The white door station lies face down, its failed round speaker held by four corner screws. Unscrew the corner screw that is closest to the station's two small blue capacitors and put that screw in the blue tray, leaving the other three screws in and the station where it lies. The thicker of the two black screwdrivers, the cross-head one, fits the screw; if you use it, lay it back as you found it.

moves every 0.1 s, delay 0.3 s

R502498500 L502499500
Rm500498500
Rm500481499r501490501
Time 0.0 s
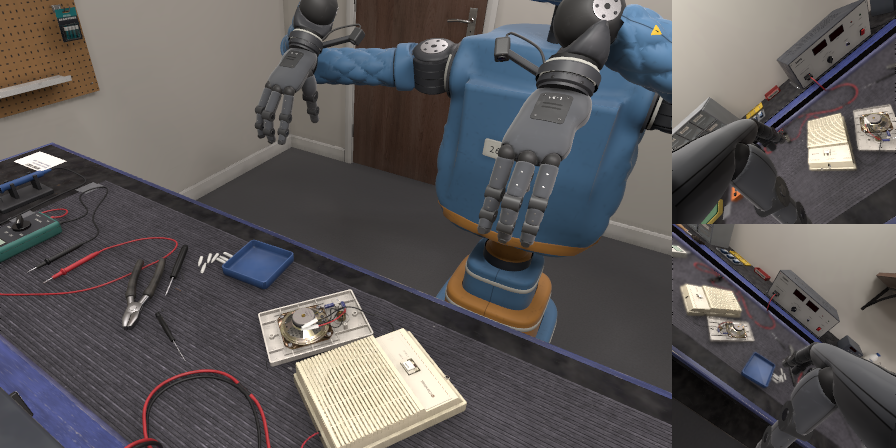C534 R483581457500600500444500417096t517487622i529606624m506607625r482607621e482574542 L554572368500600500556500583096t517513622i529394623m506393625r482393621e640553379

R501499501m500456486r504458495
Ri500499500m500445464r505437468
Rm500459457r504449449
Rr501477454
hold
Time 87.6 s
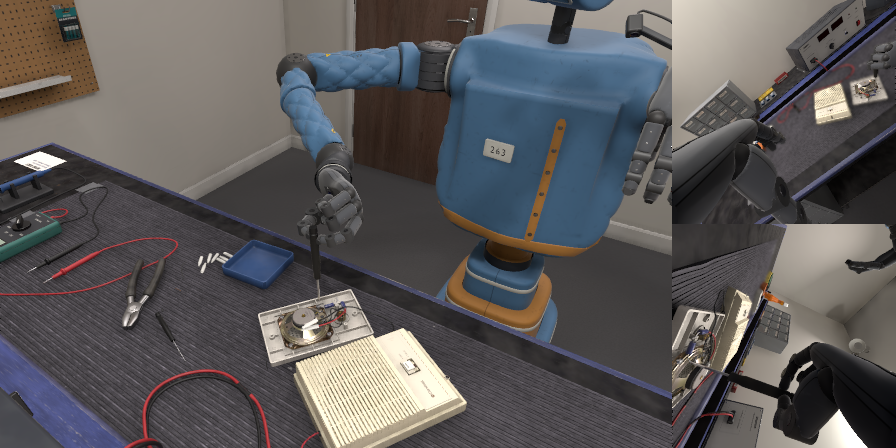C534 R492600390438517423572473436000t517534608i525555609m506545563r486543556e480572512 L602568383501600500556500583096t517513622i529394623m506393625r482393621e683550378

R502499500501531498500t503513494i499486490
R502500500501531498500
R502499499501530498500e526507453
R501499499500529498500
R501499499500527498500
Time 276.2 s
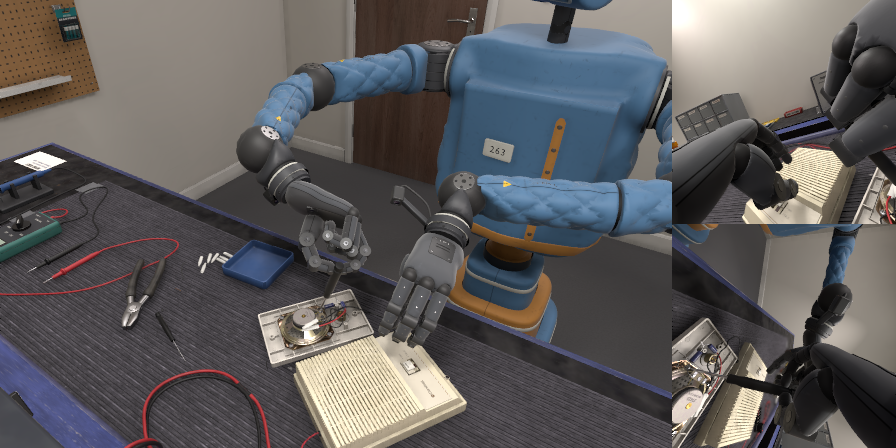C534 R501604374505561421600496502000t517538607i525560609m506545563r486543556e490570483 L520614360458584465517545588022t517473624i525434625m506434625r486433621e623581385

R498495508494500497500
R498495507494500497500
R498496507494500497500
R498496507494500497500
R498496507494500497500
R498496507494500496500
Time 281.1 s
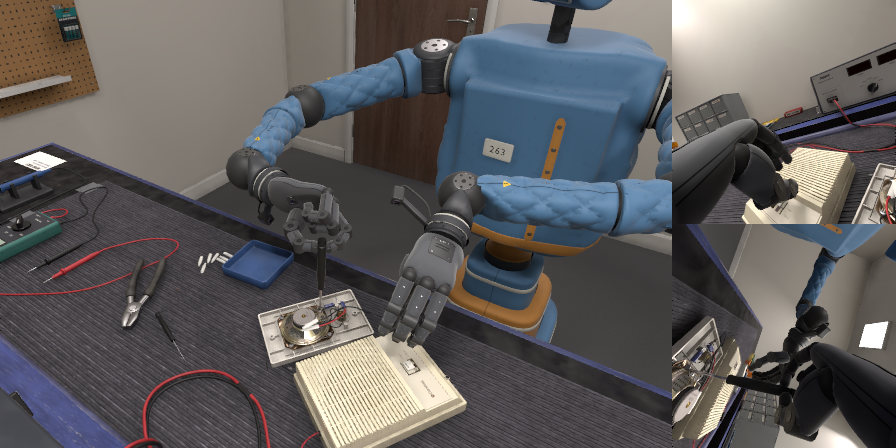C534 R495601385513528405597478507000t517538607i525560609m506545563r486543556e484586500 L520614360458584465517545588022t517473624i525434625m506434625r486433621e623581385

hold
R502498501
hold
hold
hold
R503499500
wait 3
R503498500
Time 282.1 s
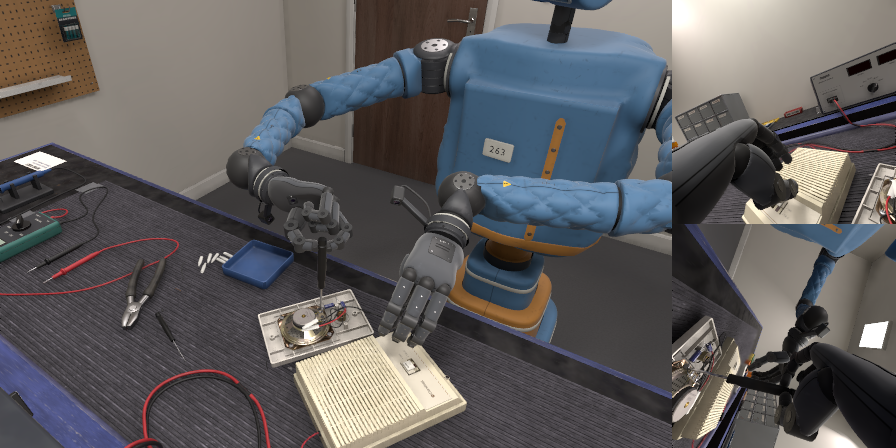C534 R495601385513528405597478507000t517538607i525560609m506545563r486543556e484586500 L520614360458584465517545588022t517473624i525434625m506434625r486433621e623581385

hold
hold
hold
hold
hold
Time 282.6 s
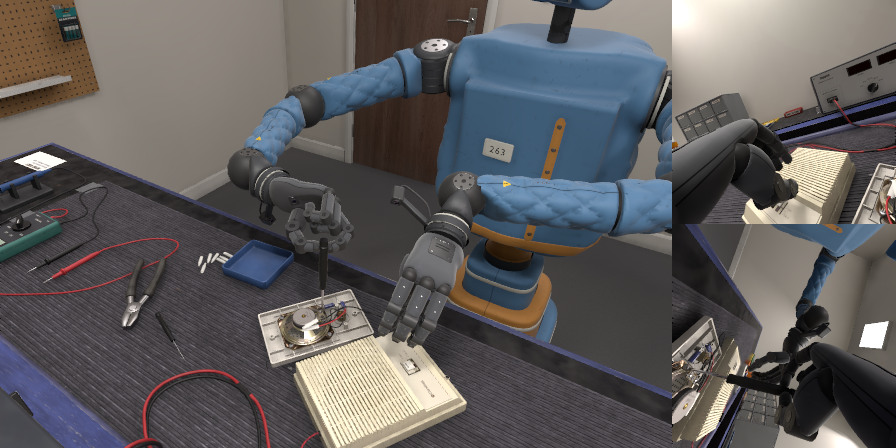C534 R496601384513528405597478507000t517538607i525560609m506545563r486543556e485586500 L520614360458584465517545588022t517473624i525434625m506434625r486433621e623581385

R501498500
R501498499
hold
R502499501
R502500501
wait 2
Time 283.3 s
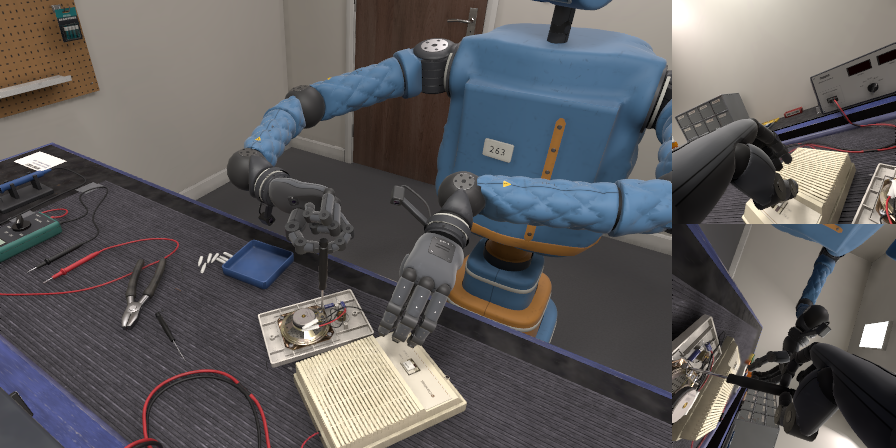C534 R496601384513528405597478507000t517538607i525560609m506545563r486543556e485586500 L520614360458584465517545588022t517473624i525434625m506434625r486433621e623581385

R502499501
hold
R502499501
hold
R503499501
hold
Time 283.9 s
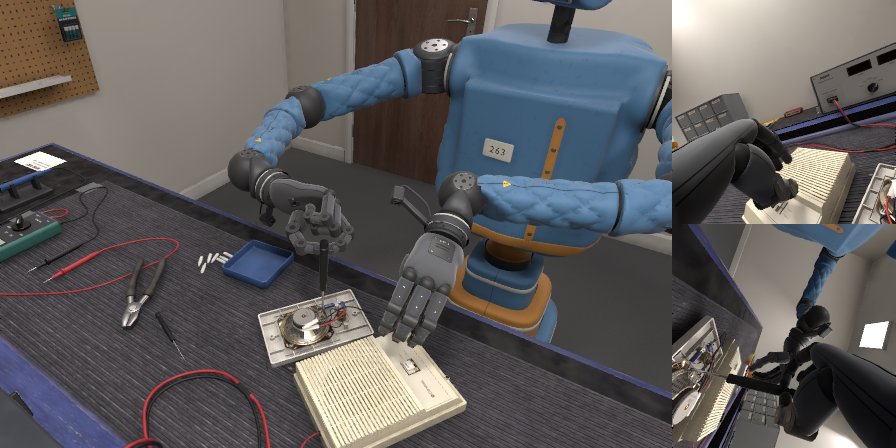C534 R496602384513528405597478507000t517538607i525560609m506545563r486543556e485586500 L520614360458584465517545588022t517473624i525434625m506434625r486433621e623581385

hold
R503498500
hold
hold
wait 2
R503499501
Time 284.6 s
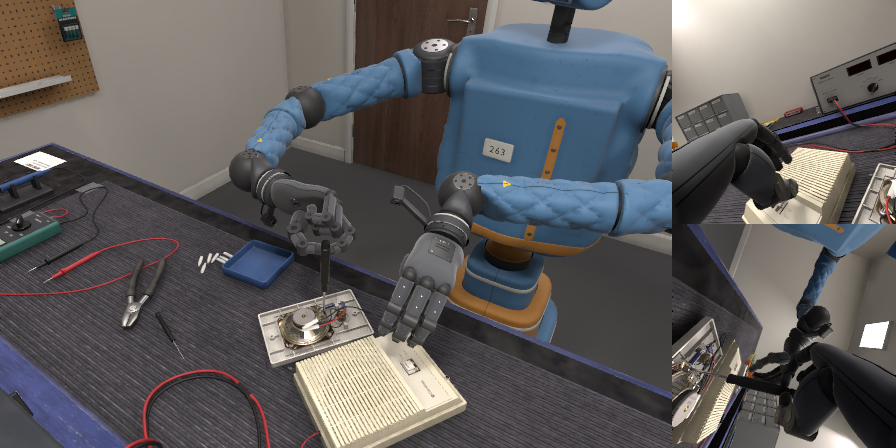C534 R497602384513528405597478507000t517538607i525560609m506545563r486543556e485587500 L520614360458584465517545588022t517473624i525434625m506434625r486433621e623581385

hold
hold
R502498501
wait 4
R501499500
hold
hold
hold
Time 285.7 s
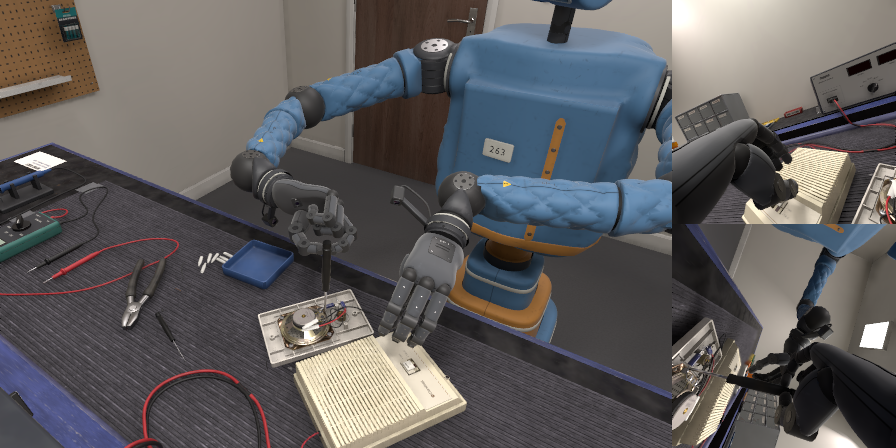C534 R497602384513528405597478507000t517538607i525560609m506545563r486543556e485587500 L520614360458584465517545588022t517473624i525434625m506434625r486433621e623581385

hold
R503499501
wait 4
R501499501
hold
hold
R501498501
hold
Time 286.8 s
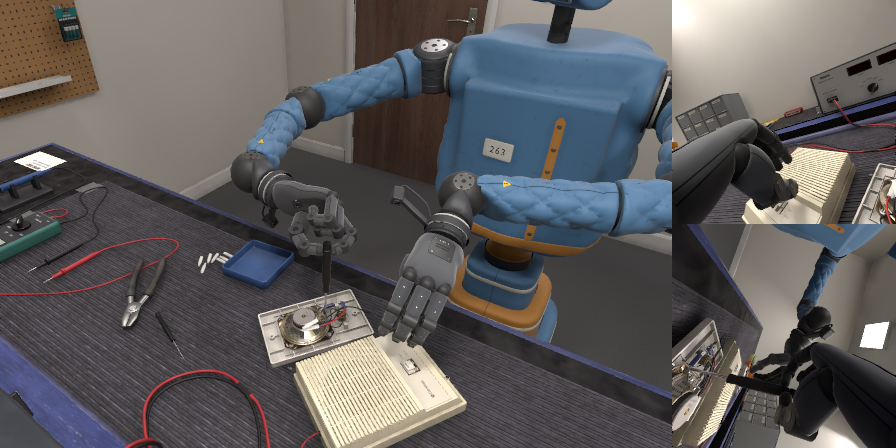C534 R497603384513528405597478507000t517538607i525560609m506545563r486543556e485587500 L520614360458584465517545588022t517473624i525434625m506434625r486433621e623581385

hold
hold
hold
hold
R503499500
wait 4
R501499500
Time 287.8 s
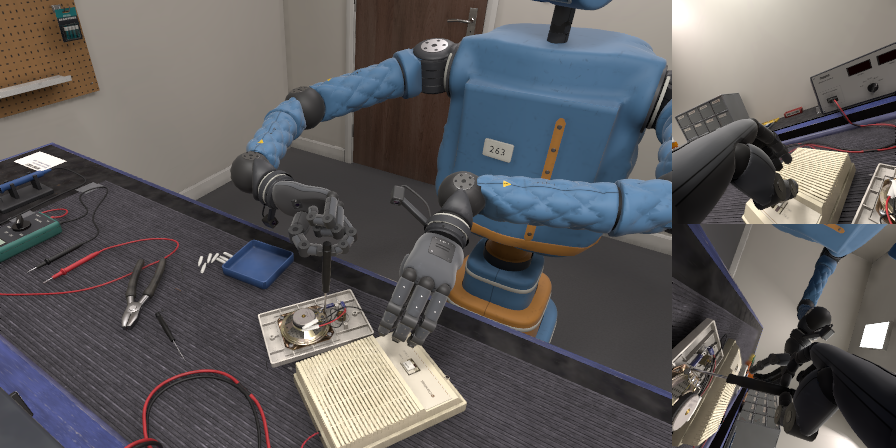C534 R497603384513528405597478507000t517538607i525560609m506545563r486543556e485587500 L520614360458584465517545588022t517473624i525434625m506434625r486433621e623581385

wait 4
R502499502
hold
hold
hold
R501494500 L510490501
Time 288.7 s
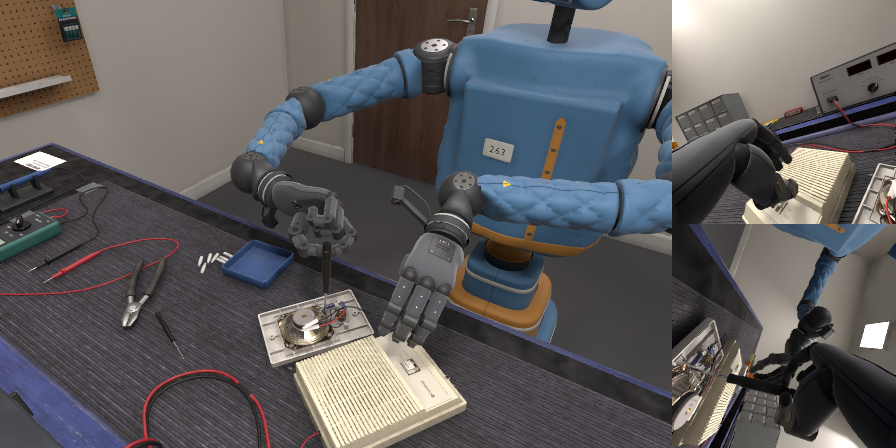C534 R497603384513528405597478507000t517538607i525560609m506545563r486543556e485587500 L520614360458584465517545588022t517473624i525434625m506434625r486433621e623581385

R501488501 L520481501e515490490
R502481501 L528473500e522485487
R502477501500501500500 L533469500e525484487
R500475502500506500500 L537467502501501499500e529483487
R499476503500511500500 L540469505502502497500e531483488
